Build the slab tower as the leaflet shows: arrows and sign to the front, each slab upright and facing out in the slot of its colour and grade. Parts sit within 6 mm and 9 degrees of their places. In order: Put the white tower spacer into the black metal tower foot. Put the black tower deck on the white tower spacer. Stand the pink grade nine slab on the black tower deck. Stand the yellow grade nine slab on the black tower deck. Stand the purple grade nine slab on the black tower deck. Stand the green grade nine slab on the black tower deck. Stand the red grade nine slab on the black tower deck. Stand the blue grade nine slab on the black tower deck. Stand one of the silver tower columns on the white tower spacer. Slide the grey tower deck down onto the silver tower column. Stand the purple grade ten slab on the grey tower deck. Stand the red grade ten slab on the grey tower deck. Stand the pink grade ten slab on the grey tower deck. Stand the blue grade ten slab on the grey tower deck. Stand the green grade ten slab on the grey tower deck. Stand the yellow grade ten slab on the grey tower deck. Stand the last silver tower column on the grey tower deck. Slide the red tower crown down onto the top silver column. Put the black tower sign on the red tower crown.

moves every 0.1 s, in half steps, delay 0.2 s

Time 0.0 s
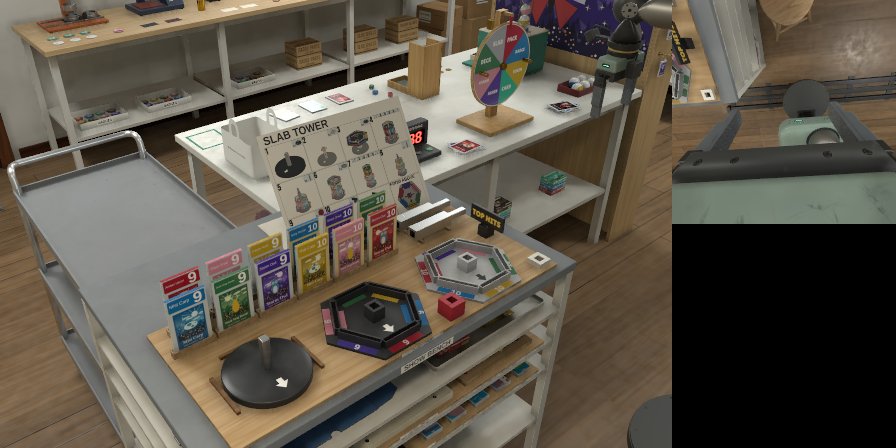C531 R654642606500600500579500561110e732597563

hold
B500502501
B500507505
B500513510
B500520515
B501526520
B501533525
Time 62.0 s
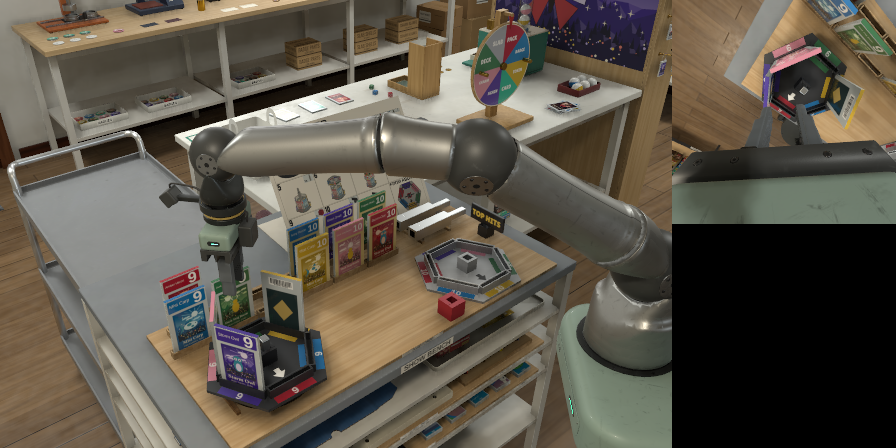C531 R454653461500600500514500599030e543590442

R490512559500466500500e483518531
R489520563500466500500
R489532567500464500500
R489542573500464500500
R487548575500466500500
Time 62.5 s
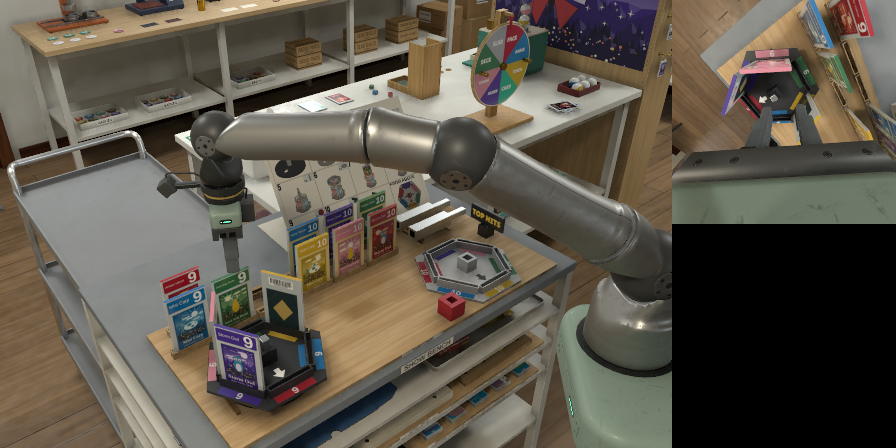C531 R452655477500600499481501598030e539593452

R489550573500466500500
R488550571500468502500
R489550567500470502500
R491542554500474500500
R493534540500482500500
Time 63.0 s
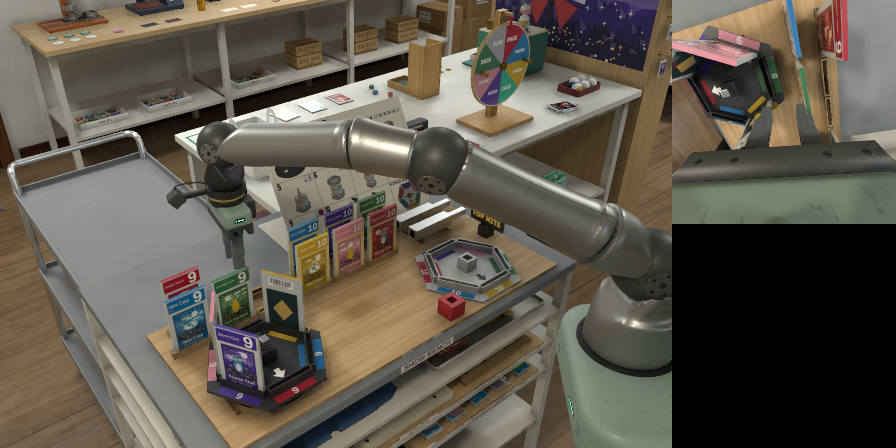C531 R448669497500600499450501587030e534603466

R494524521500490502500
R495516509
R498508502
R500502500502500500500
hold
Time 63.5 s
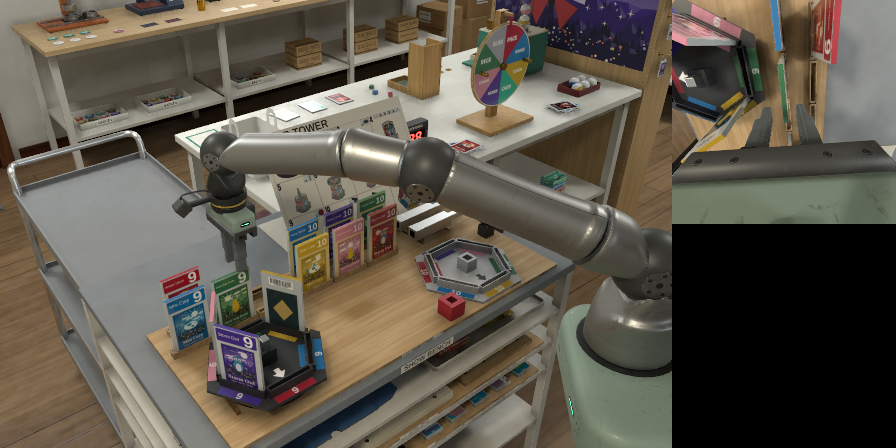C531 R447676504500600499440501580030e531610473

R500500498500500500500
hold
R496506499
R493514497
R493528495
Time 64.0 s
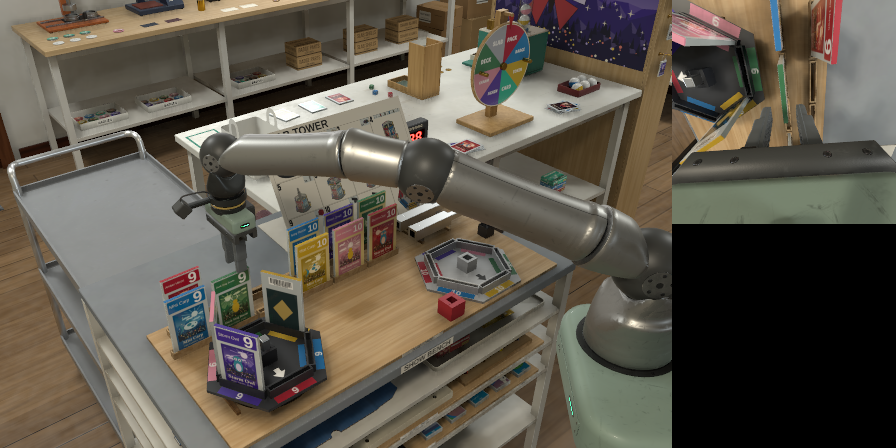C531 R447676504500600500440500580030e531610472

R493538493
R490542492
R491540494
R493532495
R495520497
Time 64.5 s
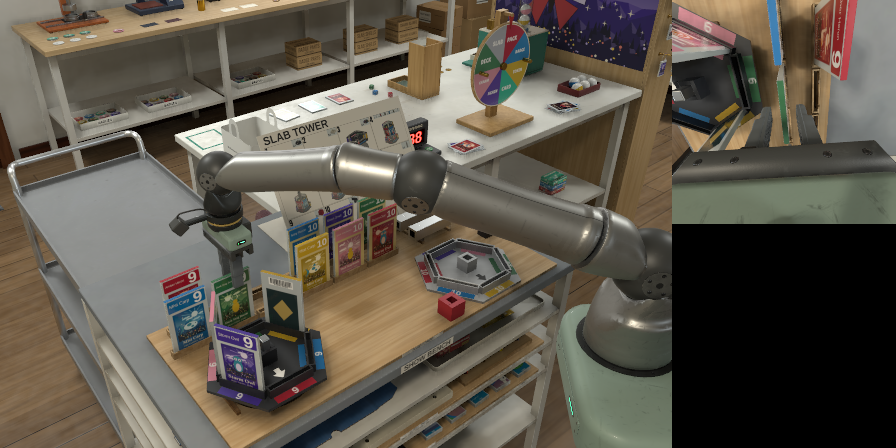C531 R444685503501600500440501580030e529615472

hold
R500502500
R500500500500498500470
hold
hold
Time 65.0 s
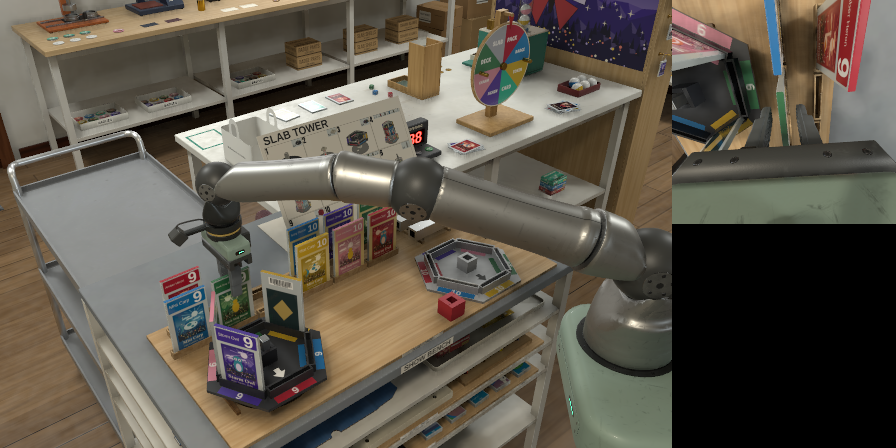C531 R444689502500600500439500580030e528618472

hold
hold
hold
hold
hold
